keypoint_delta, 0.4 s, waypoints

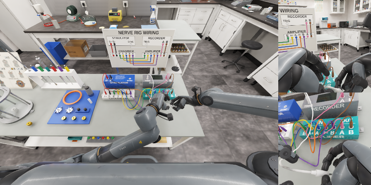R 205 531 294, -71 60 -35, 4 54 84, 0, tips 16 35 107, 25 55 108, 6 45 63, -13 42 57. L 159 468 290, 63 75 20, -2 28 -96, 28, tips 17 -25 124, 26 -69 125, 6 -69 124, -13 -41 67. Base. Head 0 52. Camera 661, 0 79 62, 100 0 0

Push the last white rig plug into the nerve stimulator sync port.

R500500501501499499500500498t503509496i499491495m500500501r500500500 L517519500500501495500498504t500501499i500500501m500500500r500500500 B500500500
